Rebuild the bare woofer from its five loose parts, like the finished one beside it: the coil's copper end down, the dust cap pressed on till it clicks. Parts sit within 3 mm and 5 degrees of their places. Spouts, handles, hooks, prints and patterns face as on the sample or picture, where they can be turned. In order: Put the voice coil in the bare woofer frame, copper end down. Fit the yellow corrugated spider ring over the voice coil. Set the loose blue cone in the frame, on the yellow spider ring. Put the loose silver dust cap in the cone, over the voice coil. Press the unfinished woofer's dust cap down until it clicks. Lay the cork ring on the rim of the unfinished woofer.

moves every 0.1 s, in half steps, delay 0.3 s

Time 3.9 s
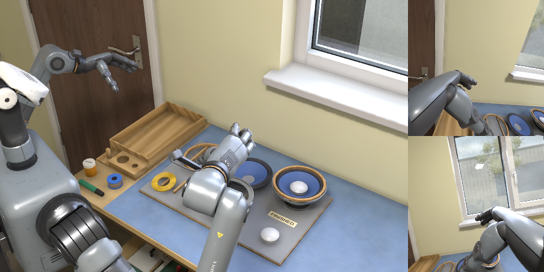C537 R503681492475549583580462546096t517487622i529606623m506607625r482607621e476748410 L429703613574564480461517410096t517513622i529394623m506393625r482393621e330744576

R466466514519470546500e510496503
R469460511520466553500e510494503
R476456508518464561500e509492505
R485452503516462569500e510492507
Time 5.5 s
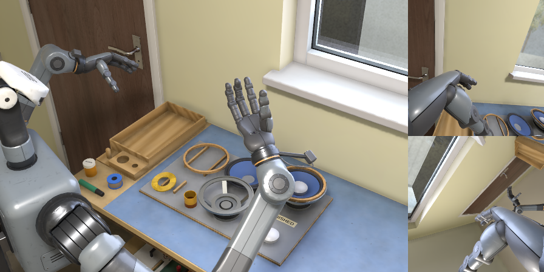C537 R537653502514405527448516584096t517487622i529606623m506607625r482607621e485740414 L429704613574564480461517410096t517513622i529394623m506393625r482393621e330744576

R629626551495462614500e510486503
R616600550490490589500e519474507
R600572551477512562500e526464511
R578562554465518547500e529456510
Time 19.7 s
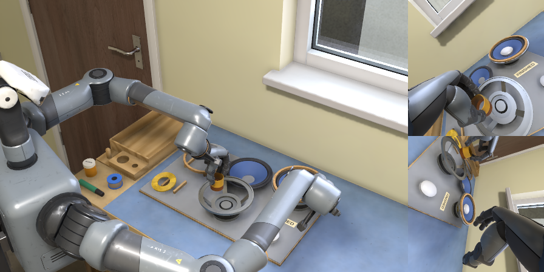C537 R578748510556579527461495592067t517505624i527588625m506589625r487540566e498710415 L507758549499600500440499420034t517480624i526429625m506429624r486457556e419696580

L498538499
L497522501
hold
hold
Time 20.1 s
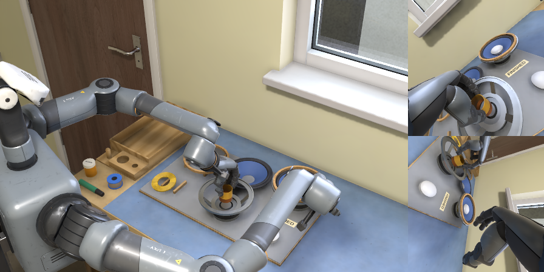C537 R578748510556578527461495592067t517505624i527588625m506589625r487540566e498710415 L509768549499600500439499421034t517480624i526429625m506429624r486457556e420701578

hold
L501500498
L501504498499500497500
L501508498
L500510500499500497500
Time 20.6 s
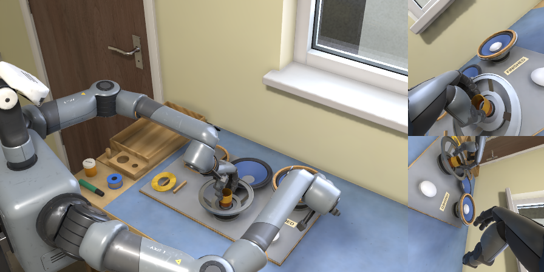C537 R577748510556578527461495592067t517505624i527588625m506589625r487540566e498710415 L508769549500600500439500421034t517480624i526429625m506429624r486457556e420702578

L500510500
L500512500
L500512500
L500510500
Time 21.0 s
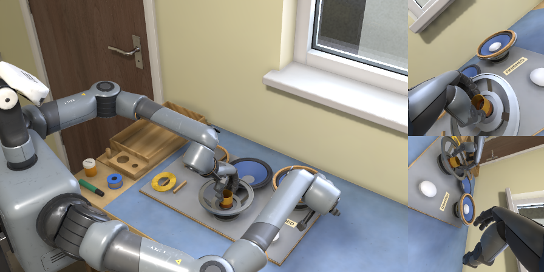C537 R577748510556578527461495592067t517505624i527588625m506589625r487540566e498710415 L509771549502600499439500421034t517480624i526429625m506429624r486457556e420703578

L500510500
L498510499
L498512499
L500512500
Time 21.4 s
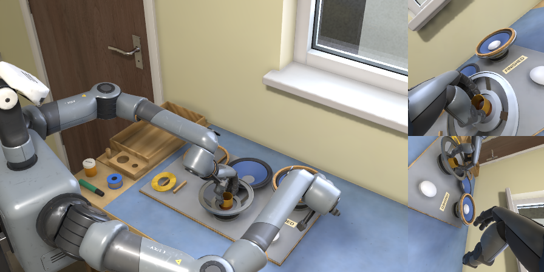C537 R577748510556579527461495592067t517505624i527588625m506589625r487540566e498710415 L509774549502600499439500421034t517480624i526429625m506429624r486457556e420704578

L500510500
L498508499
L498508499
L500500500
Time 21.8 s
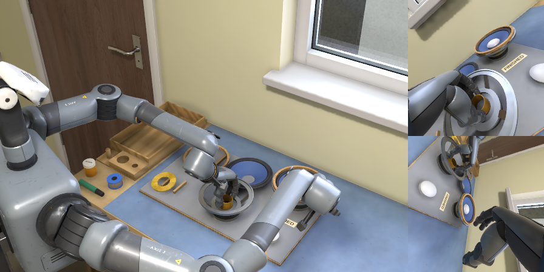C537 R577748510556578527461495592067t517505624i527588625m506589625r487540566e498710415 L509776549502600499439500421034t517480624i526429625m506429624r486457556e420705577

hold
hold
Lt502488498
hold
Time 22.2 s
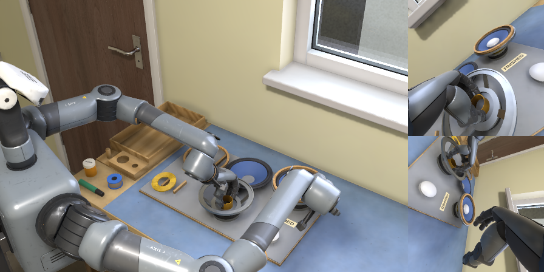C537 R577748510556578527461495592067t517505624i527588625m506589625r487540566e498710415 L509777549502600499439500421034t517480624i526429625m506430624r486457556e420705577

hold
Lt502490498m500504499
Lt501495500i500503500m500502500
Lt499500500i500499500m500499500
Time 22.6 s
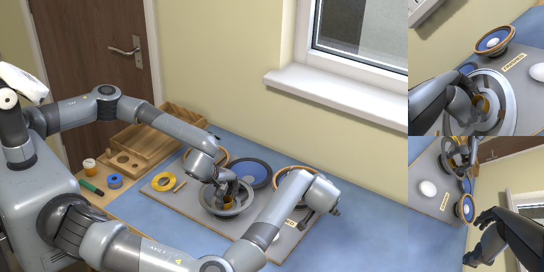C537 R577748510556578527461495592067t517505624i527588625m506589625r487540566e498710415 L509777549502600499439500421034t517480624i526429625m506430624r486457556e420705577

Lt500501500i500499500
Lt500501500i500498500m500498500
Lt500502500i500498500m500498500
Lt500504500i500496500m500496500
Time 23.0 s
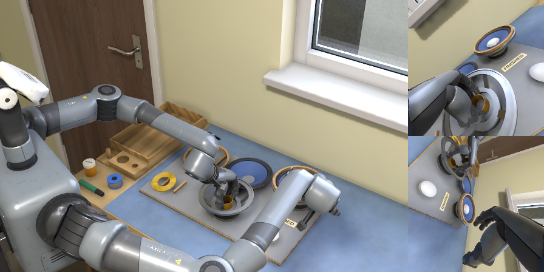C537 R577748510556578527461495592067t517505624i527588625m506589625r487540566e498710415 L509776549502600499439500421037t517482624i526428625m506428624r486457556e420705577

Lt500504500i501494500m500495500r500502504
Lt500502500r500503506
Li500498500m500497500r500502507
Lt500499500r500501506
Lr500500505
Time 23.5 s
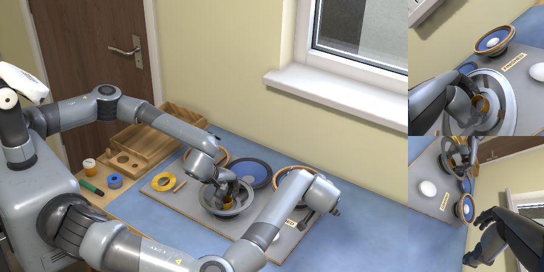C537 R577748510556578527461495592067t517505624i527588625m506589625r487540566e498710415 L509777549502600499439500421046t517486624i526422625m506423625r487459559e420705577

L498498499
L498492499
L500486500
L500476500
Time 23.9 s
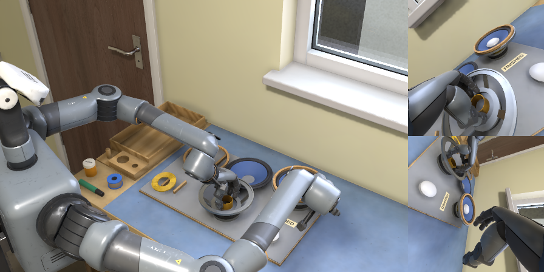C537 R577748510556578527461495592067t517505624i527588625m506589625r487540566e498710415 L509777549502600499439500421046t517485624i526422625m506422625r487460566e420705577

L500468500
L500454500
L499440502
L499436502
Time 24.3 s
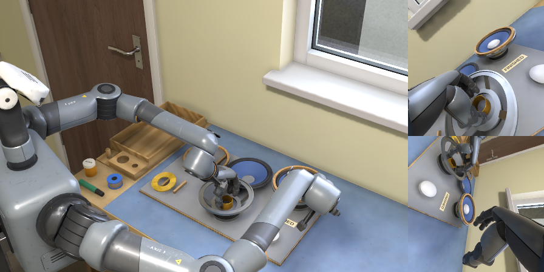C537 R578748510556578527461495592067t517505624i527588625m506589625r487540566e498710415 L509772548502600499439500421046t517485624i526422625m506422625r487460567e420702578

L500442500
L500460500
L500474500
L500488500
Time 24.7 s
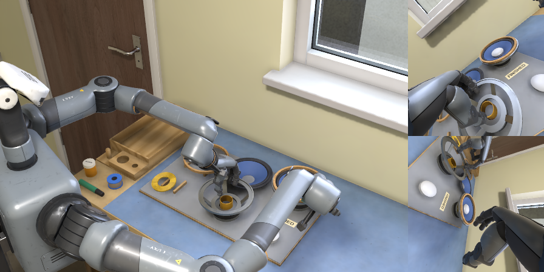C537 R577748510556578527461495592067t517505624i527588625m506589625r487540566e498710415 L509759549502600499439500421046t517485624i526422625m506422625r487460567e419696579

hold
hold
Li500499500
Lt500504501i501494501m500507497
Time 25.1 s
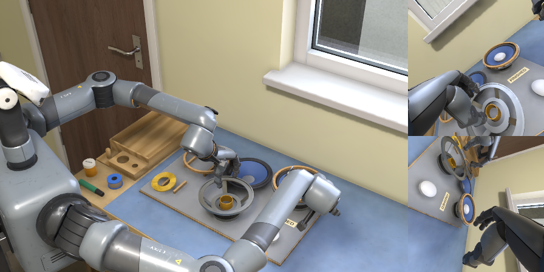C537 R577748510556578527461495592067t517505624i527588625m506589625r487540566e498710415 L509755549502600499439500421046t517485624i526422625m506422625r487460567e419694579

Lt499513501i501485501m500521486
Lt500522499i502481500m500531467
Lt500523497i502482498m500527460
L500498500t500517497i501486497m500514469
Lt500509498i501492498
Lm500502493
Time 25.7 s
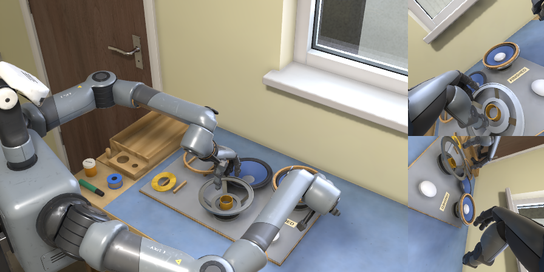C537 R577748510556578527461495592067t517505624i527588625m506589625r487540566e498710415 L509756549502600499439500421060t517504624i528403626m506452594r487460567e419694579

Lm500500495
hold
L494502504t500489502i499510502
L481508511t500484501i498515501
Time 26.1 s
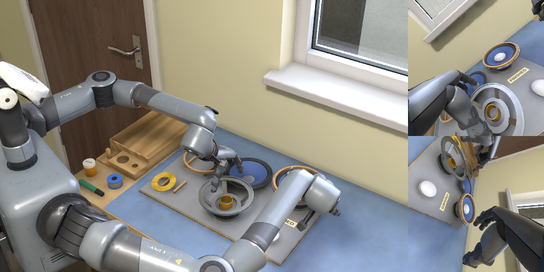C537 R577748510556578527461495592067t517505624i527588625m506589625r487540566e498710415 L509755549502600499439500421070t517513622i529395624m506457578r487460567e419694579

L460516522500502500500t500483497i498515499
L437526535502504501500t500487493i499511494
L419532544501504503500t500488486i499511487
L410534548499504502500t500489487i499511486e420510555
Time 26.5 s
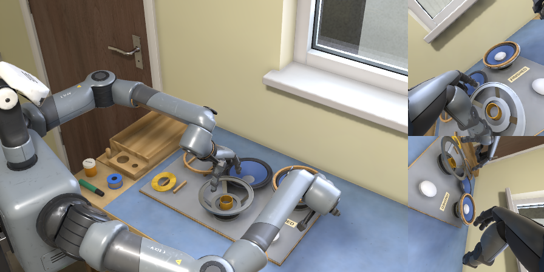C537 R578748510556579527461495592067t517505624i527588625m506589625r487540566e498710415 L505757551502600499438500421049t517498623i528409625m506456575r487460567e416695583

L409538550499504502500t500490491i499510490
L410538548500504500500t500490496i499510495
L410536548499504502500t501497499i500503498m500500499
L410536548501504503500i500501500
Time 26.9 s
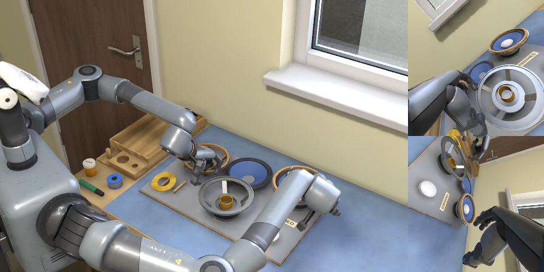C537 R577748510556579527461495592067t517505624i527588625m506589625r487540566e498710415 L489764560501600500436500423029t517485610i527422611m506456575r487460567e399696594

L410536548501504503500t500498500i500503500
L410536548499504502500
L416534545500504500500t500499500i500501500
L428530539502504501500t501494498i500506498m500500499r500500498
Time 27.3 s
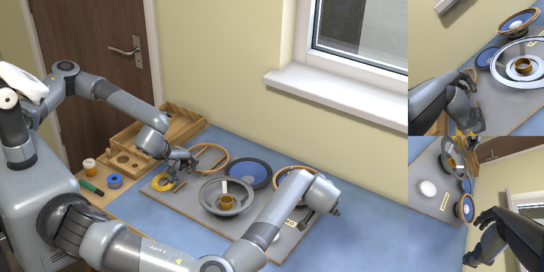C537 R577748510556579528461495592067t517505624i527588625m506589625r487540566e498710415 L469772570501600500433501425022t518480608i526427609m506456574r487460567e379695601

L444524530t500499500i500501500m500500501r500500501
L463514519t500498500i500503500m500500501r500500499
L479508510t499501501i500498501r500500501
hold
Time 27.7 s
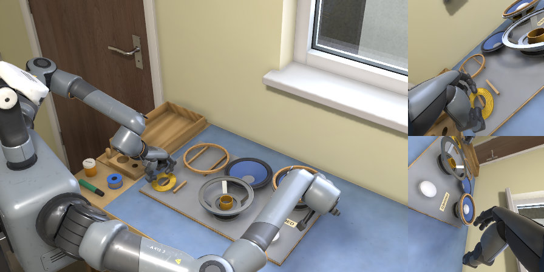C537 R577748510556578527461495592067t517505624i527588625m506589625r487540566e498710415 L450779581500600501431501428014t518475607i526433608m506456574r487460566e362693602

L499500502t500501500
L501500503500502500500
hold
L500500500
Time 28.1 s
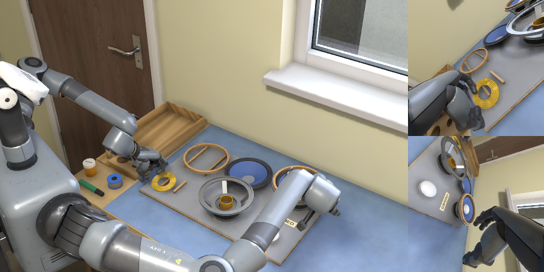C537 R577748510556578527461495592067t517505624i527588625m506589625r487540566e498710415 L448780582500600501431500428015t517476608i526431609m506456575r487460567e360693602

L501506498
L501518498
L503530499498498499500
L503536499
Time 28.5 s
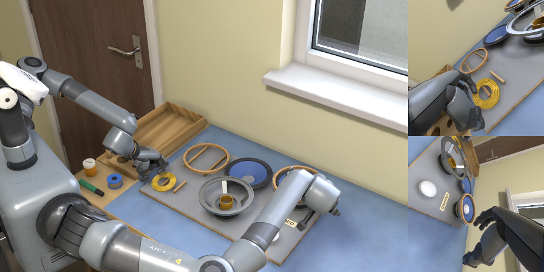C537 R577748510556578527461495592067t517505624i527588625m506589625r487540566e498710415 L448781582500600501430500428016t517476607i526431609m506456575r487460567e360693602

L501534498
L500526500
L498518499
hold
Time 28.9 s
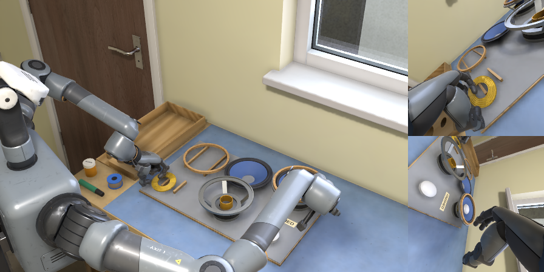C537 R577748510556579527461495592067t517505624i527588625m506589625r487540566e498710415 L448788582500600500431500428016t517476607i526431609m506456575r487460567e362697602

L500502500
hold
hold
hold
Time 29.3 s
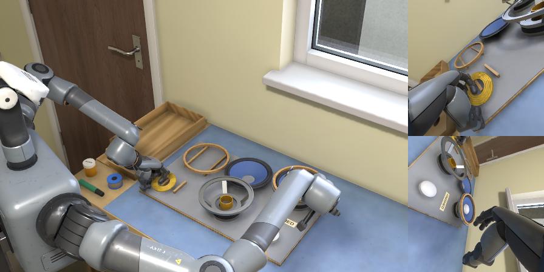C537 R577748510556578527461495592067t517505624i527588625m506589625r487540566e498710415 L448790582500600500431500428016t517476607i526431609m506456575r487460567e363698602

L500502500
hold
L500504500
Lt500495500i500505500
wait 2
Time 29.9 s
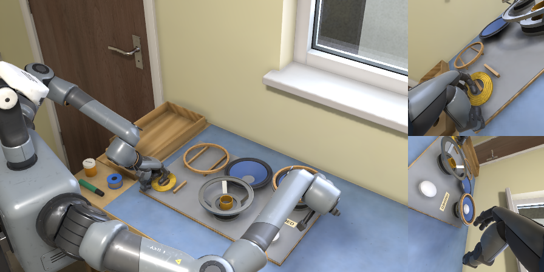C537 R577748510556578527461495592067t517505624i527588625m506589625r487540566e498710415 L448791582500600500431500428016t517476607i526431609m506456575r487460567e363699602

L498500499i500505500
Lt500499500i500505500
Lt500499500
Lt500501500i500500499
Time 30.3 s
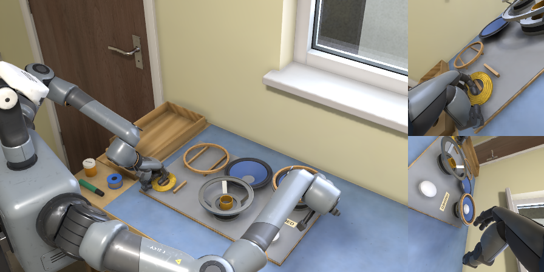C537 R577748510556578527461495592067t517505624i527588625m506589625r487540566e498710415 L448791582500600500431500428008t517472607i525437609m506456575r487460567e363699602

L500502500i500500499m500500498r500500498
L500504500t500498499i500502499m500500497r500500497
hold
Lm500500497r500500498
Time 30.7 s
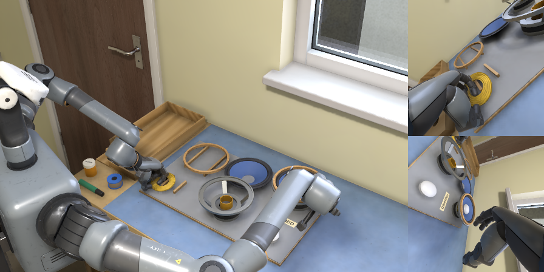C537 R577748510556578527461495592067t517505624i527588625m506589625r487540566e498710415 L448791582500600500431500428008t517472607i525439608m506456575r487460566e363699602

Lt500499500r500499498
Lm500500498
hold
L499504502
hold
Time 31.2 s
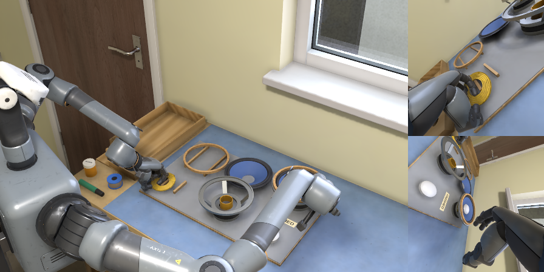C537 R577748510556578527461495592067t517505624i527588625m506589625r487540566e498710415 L448791582500600500431500428007t517471607i525439609m506456570r487459562e363699602

hold
hold
L500492500
L500480500
L502460501
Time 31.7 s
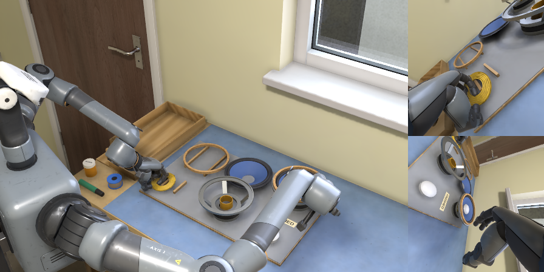C537 R577748510556578527461495592067t517505624i527588625m506589625r487540566e498710415 L448791582500600500431500428007t517471607i525439609m506456570r487459562e363699602

L502440501
L504420497499502502500
L510412494
L530428482500506504500
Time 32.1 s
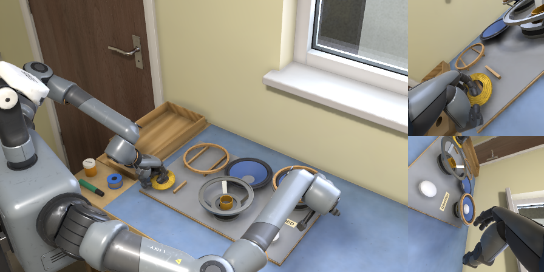C537 R577748510556579527461495592067t517505624i527588625m506589625r487540566e498710415 L448783582500600500431500428007t517471607i525440608m506456570r487459562e361695602

L552454468498510508500
L571480458497514510500
L584498451497516510500
L587506448497516510500
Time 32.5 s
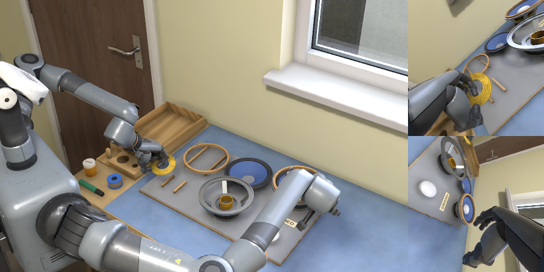C537 R577748510556578527461495592067t517505624i527588625m506589625r487540566e498710415 L454768578497600499428497431007t517471607i525440608m506456570r487459562e364689602

L586506445496516512500
L586506445497516510500
L586508445497516510500
L586508447495518509500
